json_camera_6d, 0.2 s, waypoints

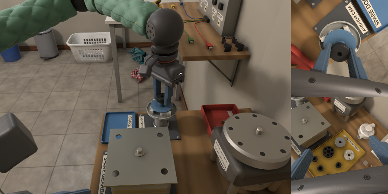R -35 131 237, 58 19 79, 80 2 -60, 110. L 50 2 630, 2 79 61, -66 -45 60, 32. Camera 502, -2 -79 -61
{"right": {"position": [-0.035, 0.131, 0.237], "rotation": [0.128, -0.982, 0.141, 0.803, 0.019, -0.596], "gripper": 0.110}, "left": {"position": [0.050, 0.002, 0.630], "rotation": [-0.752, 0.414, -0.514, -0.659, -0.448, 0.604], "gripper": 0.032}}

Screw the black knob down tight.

{"right": {"position": [-0.035, 0.131, 0.237], "rotation": [0.127, -0.982, 0.140, 0.802, 0.018, -0.596], "gripper": 0.110}, "left": {"position": [0.047, 0.002, 0.629], "rotation": [-0.973, 0.153, -0.171, -0.229, -0.588, 0.775], "gripper": 0.001}}
